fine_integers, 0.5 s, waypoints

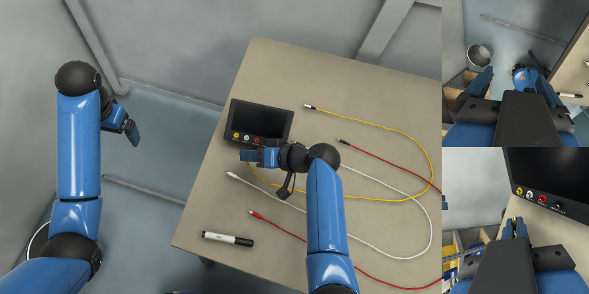R 608 5 68, 16 76 -63, 46 -62 -63, 10. L 547 329 162, 0 0 -100, 0 -100 0, 94. Camera 256 -17 875, 41 11 -91, 23 -97 -1
60814,527,6843,-22471,-4720,-4342,974,54664,32877,16226,31415,-13,-9,9400

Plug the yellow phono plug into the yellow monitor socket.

61606,122,8001,-22657,-330,-3010,2,54662,32874,16228,31416,-14,-4,9400
